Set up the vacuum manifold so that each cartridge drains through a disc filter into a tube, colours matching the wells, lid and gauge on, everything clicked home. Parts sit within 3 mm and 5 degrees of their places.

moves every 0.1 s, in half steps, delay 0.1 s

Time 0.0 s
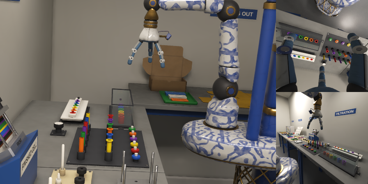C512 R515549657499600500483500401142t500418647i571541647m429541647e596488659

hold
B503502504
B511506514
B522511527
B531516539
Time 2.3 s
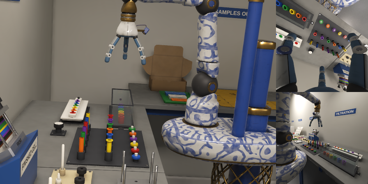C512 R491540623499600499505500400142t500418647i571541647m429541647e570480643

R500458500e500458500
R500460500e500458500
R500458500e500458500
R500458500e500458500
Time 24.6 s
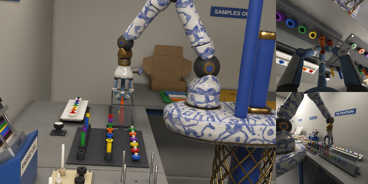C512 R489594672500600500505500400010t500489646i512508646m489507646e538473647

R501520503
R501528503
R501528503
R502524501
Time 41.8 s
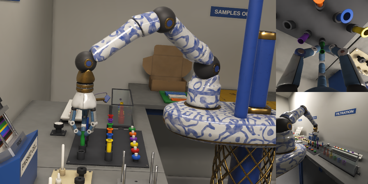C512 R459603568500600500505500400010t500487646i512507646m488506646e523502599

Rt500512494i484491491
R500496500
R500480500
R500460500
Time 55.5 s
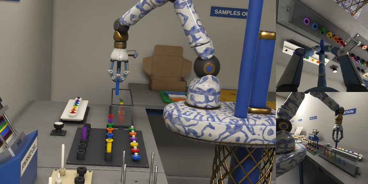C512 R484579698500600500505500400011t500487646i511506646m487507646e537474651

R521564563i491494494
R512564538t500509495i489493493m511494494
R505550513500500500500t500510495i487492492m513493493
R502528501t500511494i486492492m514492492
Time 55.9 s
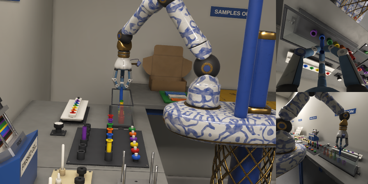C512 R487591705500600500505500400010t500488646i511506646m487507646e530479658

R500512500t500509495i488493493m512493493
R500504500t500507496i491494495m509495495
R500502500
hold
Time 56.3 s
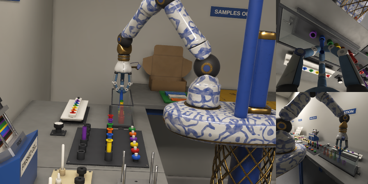C512 R487592705500600500505500400011t500487645i511506646m487507646e529480658

hold
hold
R501504498
R501508498
R500512500e491506496
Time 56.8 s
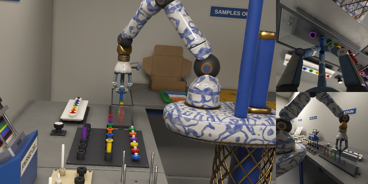C512 R487593705500600500505500400011t500487645i511506646m487507646e529480658

R502514501
R501522498
R502528501
R502528501
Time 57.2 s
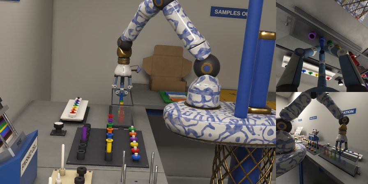C512 R487598705500600500505500400011t500487645i511506646m487507646e526482659

R503524499
R502516501
R502510501
hold
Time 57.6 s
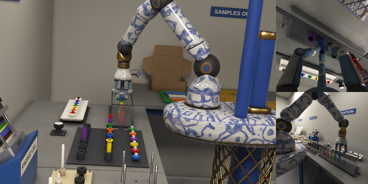C512 R487602705500600500505500400011t500487645i511506646m487507646e525483660

hold
hold
Rt500504499i495498498m504497498
Rt500499500i499500500m501500500
Ri501500500m499500500
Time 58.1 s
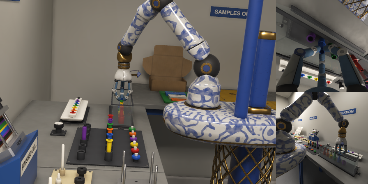C512 R487602705500600500505500400012t500486646i511506646m487508646e525483660

Rt500499500i502501500m499501500
Rt500498500m498501500
Rt500497500i502501500m498502500
Ri502501500m498502500
Rt500497500i504503500m499501500
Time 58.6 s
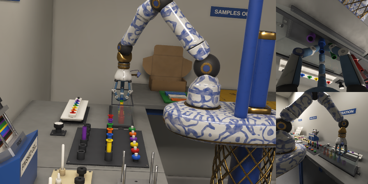C512 R487602705500600500505500400019t500483646i514507646m484510646e525483660

Rm499500500
Rt500498500m499500500
Ri503502500
Ri504502501
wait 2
R502494501t500498501i506503502m498501501
R502486501i507503502
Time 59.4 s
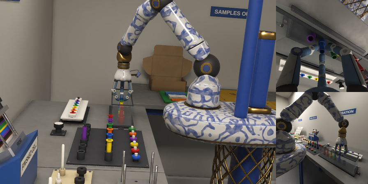C512 R487602705500600500505500400023t500480646i516510646m483510646e525483660

R500470500i507503501
R499454493t500498500i507503501m498501500
R493448471i503501500
R486452444i498499500
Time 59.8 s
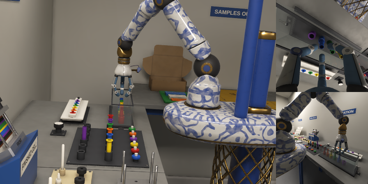C512 R486592701500600500505500400032t500477647i523513647m480511647e529479657

R480466418
R476484401e516484446
R473496393
R472502391
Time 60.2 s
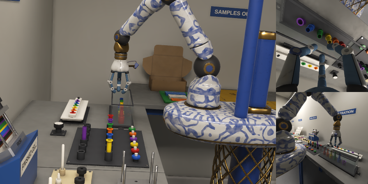C512 R482589682500600500505500400030t500477647i521512647m480511647e533475646

R473504393
R473504393500500500500
R472502391
R474502391
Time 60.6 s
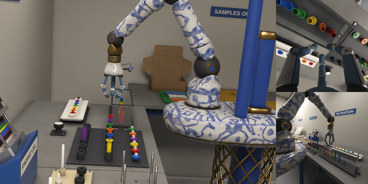C512 R476589659500600501505501400030t500477647i520512647m480511647e534475637

R474504391e496510453
R473504393e495514450
R473504393
R473504393
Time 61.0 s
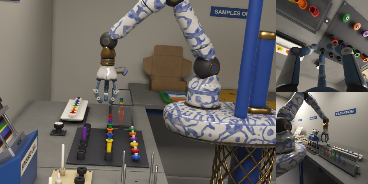C512 R471590636500600501505501400030t500477647i520512647m480511647e534478627

R474504391
R474504391
R474504391
R474504391e489530448
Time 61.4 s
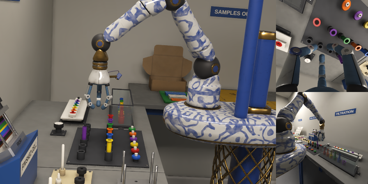C512 R465591609500600500505500400030t500477647i520512647m480511647e531482617

R473506393
R472510395
R475524405
R480538418
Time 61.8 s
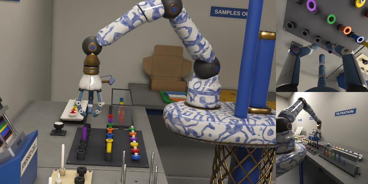C512 R460594590501600501505501400030t500477647i520512647m480511647e528491606

R489546450
R495544481
R498528499
R501514503
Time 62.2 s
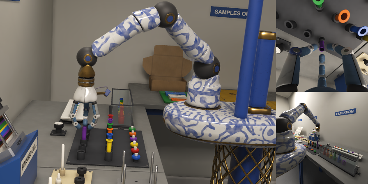C512 R458602583500600500505500400030t500477647i520512647m480511647e524497602

hold
R500502500
R500500500
hold
hold
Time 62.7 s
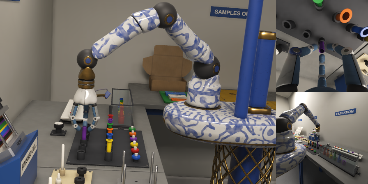C512 R459603583500600500505500400030t500477647i520512647m480511647e524498602

Rt500503500i496498500m503498500
Rt500508500i495497500m507496500
Rt500506500i494497499m505497500
Rt500505500i494497500m505497500
Rt500504500i495497500m504497500
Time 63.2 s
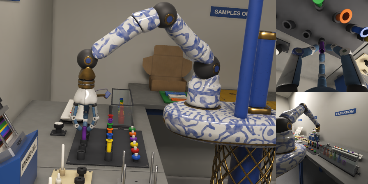C512 R459603583500600500505500400017t500484647i515509647m485508647e524498602

Rt500503499i497498498m504498498
Rt500507497i491495495m509495495
Rt500512494i486492491m515492491
Rt500513494i485491491m515491491
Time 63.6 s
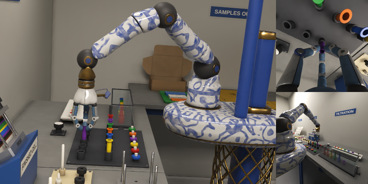C512 R459603583500600500505500400011t500486646i512507646m488507646e524498602

Rt500512494
hold
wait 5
R502480501
R502456501
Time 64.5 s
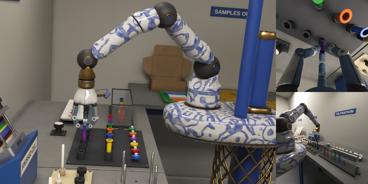C512 R459602583500600500505500400010t500487646i512507646m489507646e525497603

R499428502e524472506
R500410506
R505412528
R513426557
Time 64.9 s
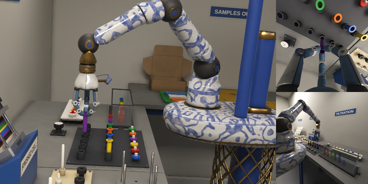C512 R459583587500600500505500400010t500487646i512507646m489507646e530489606

R517446583
R521464600
R522480607
R523488610
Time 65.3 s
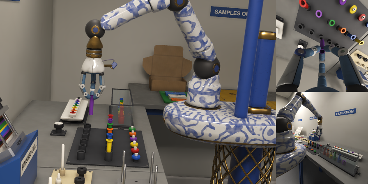C512 R464576609500600499505499400010t500487646i512507646m489507646e536479617

R523492610e518476540
R525494610e517480537
R523494610e514482538
R523494611
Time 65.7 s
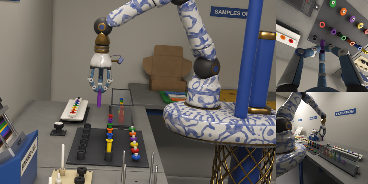C512 R468575629500600499505499400010t500487646i512507646m489507646e540474626

R523494610
R523494610
R523494610
R523494610
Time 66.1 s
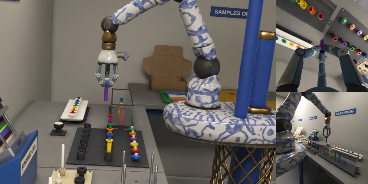C512 R474574656500600499505499400010t500487646i512507646m489507646e541472635

R523494610
R523494610e493502527
R523496610
R524500608
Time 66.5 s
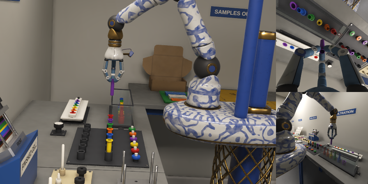C512 R478573677500600500505500400010t500487646i512507646m489507646e540472642

R524504608
R524510608i486492492
R522520607
R522532603
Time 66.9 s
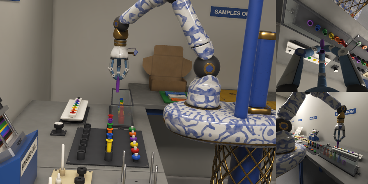C512 R483575700500600500505500400010t500487646i512507646m489507646e535475652

R519552588e455534544
R514568569
R509566541
R505552515
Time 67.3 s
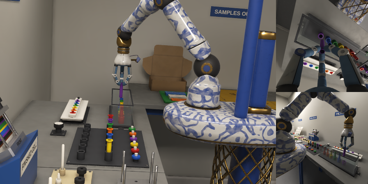C512 R486589716500600500505500400010t500487646i512507646m489506646e526482661

R502532501500500500500
R501514498
R500506500
Rt500512493
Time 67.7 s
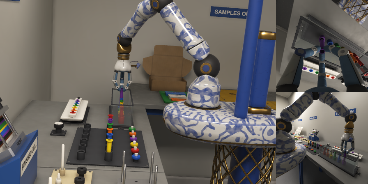C512 R486592716500600500505500400010t500487646i512507646m489507646e525484662

hold
hold
hold
R500504500
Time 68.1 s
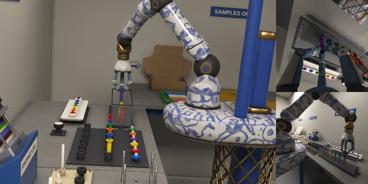C512 R486593716500600500505500400010t500488645i512507646m489507646e525484662

R500508500
R500510500
R500514500
R500522500
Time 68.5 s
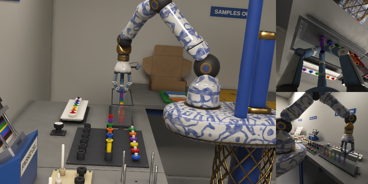C512 R486595716500600500506500400010t500488645i512507646m489507646e524485663

R502528501
R502528501
R500524500
R500516500
